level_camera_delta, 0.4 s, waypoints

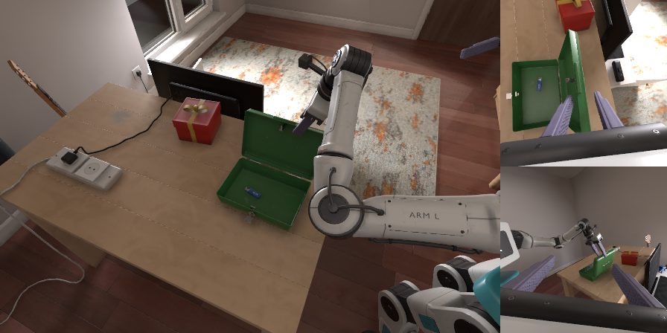R 597 391 657, -93 7 -36, -33 29 90, 128. L 132 548 601, -24 91 33, 44 -20 88, 48. Camera 766, -2 77 63, 100 3 0

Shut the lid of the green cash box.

R500500500 L490532512500500500500
